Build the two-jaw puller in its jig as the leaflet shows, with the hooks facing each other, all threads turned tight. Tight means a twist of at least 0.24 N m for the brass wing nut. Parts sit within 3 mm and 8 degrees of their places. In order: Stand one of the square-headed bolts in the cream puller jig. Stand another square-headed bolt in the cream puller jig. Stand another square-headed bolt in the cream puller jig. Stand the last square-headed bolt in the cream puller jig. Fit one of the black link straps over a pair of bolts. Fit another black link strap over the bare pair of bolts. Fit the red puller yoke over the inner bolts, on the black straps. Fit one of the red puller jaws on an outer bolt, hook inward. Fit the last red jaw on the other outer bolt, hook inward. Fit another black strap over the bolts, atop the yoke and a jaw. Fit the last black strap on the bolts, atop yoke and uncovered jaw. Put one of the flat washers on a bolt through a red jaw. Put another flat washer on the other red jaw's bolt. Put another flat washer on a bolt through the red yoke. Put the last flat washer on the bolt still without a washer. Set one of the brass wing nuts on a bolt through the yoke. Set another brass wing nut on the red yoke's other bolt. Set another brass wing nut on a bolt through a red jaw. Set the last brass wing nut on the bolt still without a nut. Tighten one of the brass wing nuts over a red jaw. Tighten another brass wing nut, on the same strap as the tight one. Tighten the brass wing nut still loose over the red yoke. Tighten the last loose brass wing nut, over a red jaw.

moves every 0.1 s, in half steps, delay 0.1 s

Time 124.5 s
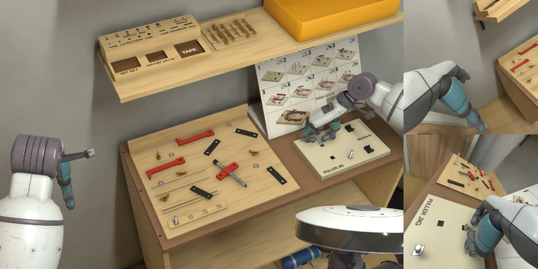C546 R600787524500600500400500493008t524538633i526578635m509555593e710741458 L414714426500600500539500408119t522514652i530370654m506370654e414725308

Rt500504500i500497501
Rt500505500i500496501
Rt500505500
Rt500503500i501495500
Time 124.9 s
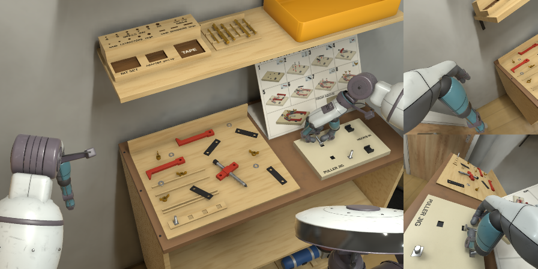C546 R599787524500600500400500493002t524543633i526576636m509555593e710741458 L414714426500600500539500408119t522514652i530370654m506370654e414725308

Rt500502500i501495500
Rt500502500i501495500
Rt500503500i500495500
Rt500498500i500495500
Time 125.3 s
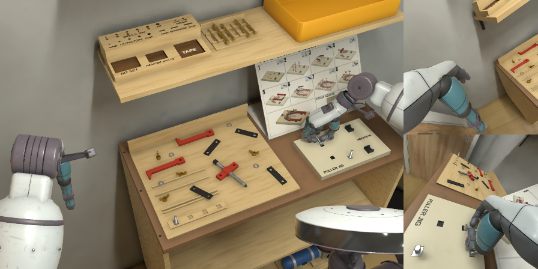C546 R600787524500600500400500493000t524545633i527571635m509555593e710741458 L414714426500600500539500408119t522514652i530370654m506370654e414725308

Rt500498500i500495500
Rt500500499i500499500
Rt500504499i500499499m500500498
Rt500505499i500498499m500499496
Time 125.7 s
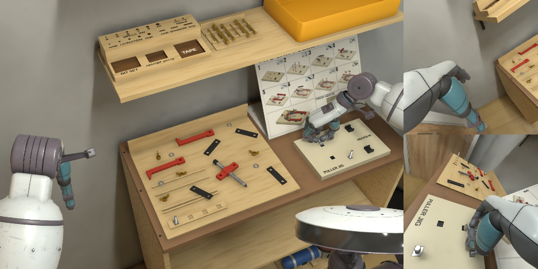C546 R600787524500600500400500493000t524544633i527568635m509555592e710741458 L414714426500600500539500408119t522514652i530370654m506370654e414725308

R501500501
R500494500m500500496
R500484500i501497498m500500496
R500476500i501497498m500500496
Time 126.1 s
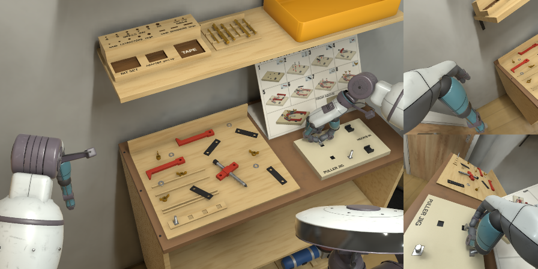C546 R600785524500600500400500493000t524546633i528568635m509554586e710741458 L414714426500600500539500408119t522514652i530370654m506370654e414725309

R500472500t501503499m500500496
R499470501
R499468501t500503499m500500497
R500468500
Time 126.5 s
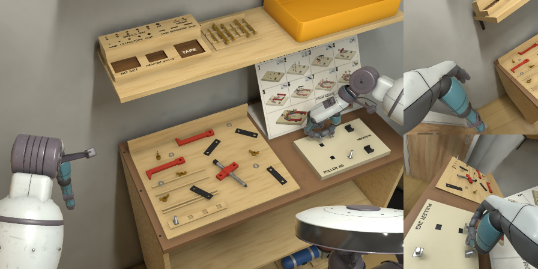C546 R600780524500600500400500493000t525547633i528568635m509554583e710739458 L414714426500600500539500408119t522514652i530370654m506370654e414725308

R500476500m500501498
hold
hold
hold
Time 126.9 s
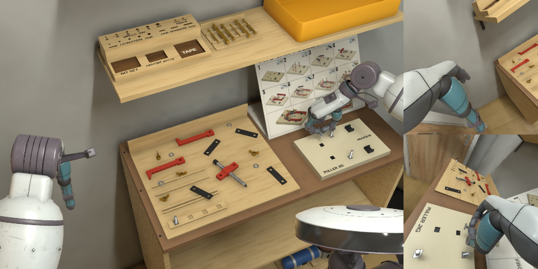C546 R600777524500600500400500493000t524547633i528568635m509555581e710739458 L414714426500600500539500408119t522514652i530370654m506370654e414725308

R499500496507502499500
R496498493516504499500
R495496489525504498500e522488479
R492496486533506499500
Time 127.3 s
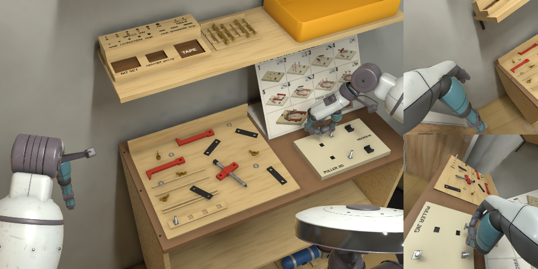C546 R599776523502599514400502496000t524547633i528568635m509555581e712738456 L414714426500600500539500408119t522514652i530370654m506370654e414724308

R490498484535506499500
R490500484535506499500
R489500486537506498500
R489500486538506499500
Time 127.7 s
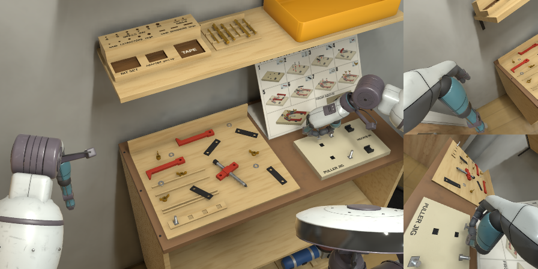C546 R597776521504593536400504501000t524547633i528568635m509555581e718737450 L414714426500600500539500408119t522514652i530370654m506370654e414724308

R490500484538506499500
R490500484538506499500
R490500484537506498500
R489502486535506499500
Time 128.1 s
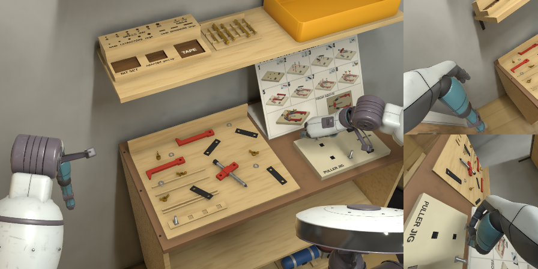C546 R595775519507579560400504507000t524547633i528568635m509555581e722738446 L414714426500600500539500408119t522514652i530370654m506370654e414724308

R489502486537506501500
R490502487537508498500
R490502487537508498500
R489504489537506498500e494510506
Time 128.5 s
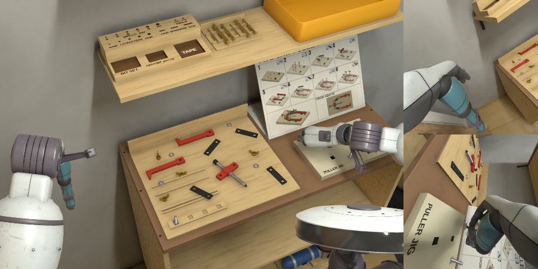C546 R593775517512561579401502513000t524547633i528568635m509555581e722741445 L414714426500600500539500408119t522514652i530370654m506370654e414724308

R489508489537506498500
R490510490531506498500
R494520491521502499500
R499526496511500500500
